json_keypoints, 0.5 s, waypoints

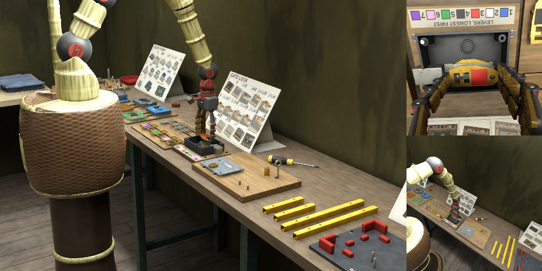R 553 46 69, -2 6 -100, -26 96 6, 81. Base. Camera -19 -1983 801, 25 91 -33, 96 -27 -1
{"arm": {"points": [555.3, 39.4, 188.9, 566.2, -2.4, 66.2, 540.2, 94.5, 72.0]}, "base": [0.0, 0.0, 0.000]}

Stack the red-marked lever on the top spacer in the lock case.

{"arm": {"points": [555.2, 40.0, 176.4, 564.7, 3.6, 54.0, 541.7, 89.9, 59.2]}, "base": [0.1, -0.1, 0.000]}
